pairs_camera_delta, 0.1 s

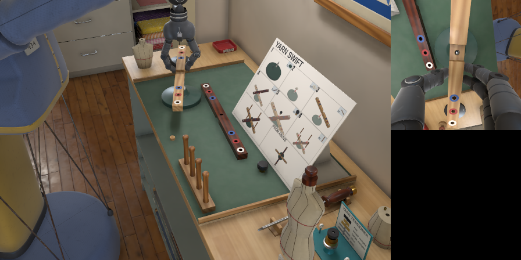R -54 -235 1553, 1 82 57, -100 1 1, 26, tips 0 -25 176, 15 24 178, -15 24 177. Camera 862, -2 -80 -60

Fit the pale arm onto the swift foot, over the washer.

position x=+0 y=+1 z=+3 rotation rx=-0.2 ry=+0.0 rz=+0.0 grip=-15 thumb thumb_x=+0 thumb_y=+23 thumb_z=-10 index index_x=+0 index_y=-19 index_z=-7 middle middle_x=+0 middle_y=-18 middle_z=-6
